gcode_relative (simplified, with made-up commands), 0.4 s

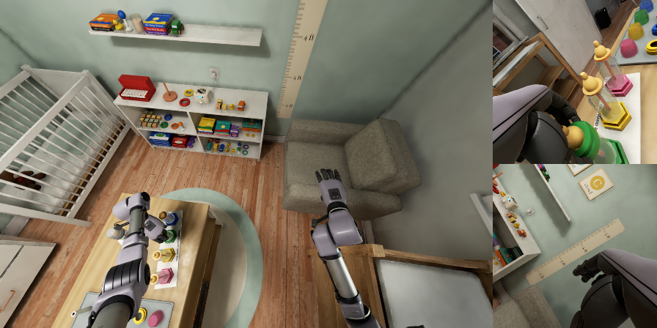R 408 -369 1163, 42 -38 -82, 89 2 45, 96, tips 15 -12 123, 26 105 124, 5 106 125, -16 106 122, -40 102 103. L 395 389 919, 1 -1 -100, 78 62 0, 46, tips 16 -16 124, 23 -78 126, 5 -77 126, -12 -43 56, -28 -40 51. Base. Camera 224 -12 1800, 48 -9 -87, -19 -98 0

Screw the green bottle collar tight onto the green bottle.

T2 G91 G1 X-0.3 Y0.4 Z0.0 A0.0 B0.0 C0.0 S57.7
T2 M100 (thumb) 0.9 39.5 9.2
T2 M100 (index) 1.7 -25.4 3.3
T2 M100 (middle) 0.0 -23.0 4.6
T2 M100 (ring) -0.1 1.0 2.0
